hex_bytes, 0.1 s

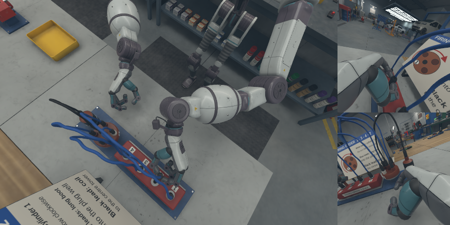R -125 656 256, 44 59 -68, -84 1 -54, 13, tips 24 34 133, 26 82 135, 9 54 93. L 14 589 -37, -54 61 -58, -74 -2 67, 6, tips 24 -39 134, 27 -75 135, 9 -56 78. Base. Camera 719, 8 94 33, 100 -8 0

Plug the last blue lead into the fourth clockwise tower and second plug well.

800800800800800800E328008008008008008008008008008247F18687F87F27FCFFF8017EE7EF80D80D7F3800800800800800800
